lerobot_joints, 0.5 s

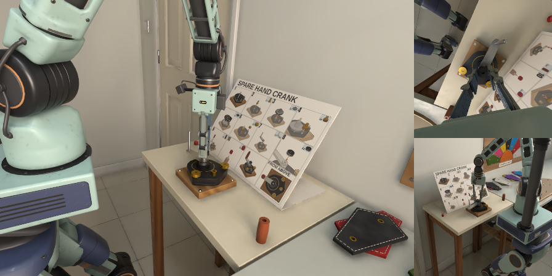R joints 40 32 57 126 -41 43 85, 405 54 104, 0 0 -100, 64 77 0, 26. Torso joints 351. Base. Camera 88 -520 416, 45 80 -39, 88 -47 5
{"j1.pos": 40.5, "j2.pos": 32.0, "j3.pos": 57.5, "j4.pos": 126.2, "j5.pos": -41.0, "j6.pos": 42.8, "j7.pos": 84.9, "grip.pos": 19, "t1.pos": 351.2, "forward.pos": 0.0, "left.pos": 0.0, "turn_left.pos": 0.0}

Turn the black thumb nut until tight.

{"j1.pos": 27.6, "j2.pos": 25.0, "j3.pos": 41.1, "j4.pos": 126.0, "j5.pos": -27.3, "j6.pos": 37.6, "j7.pos": 140.5, "grip.pos": 13, "t1.pos": 350.9, "forward.pos": 0.1, "left.pos": 0.0, "turn_left.pos": 0.0}
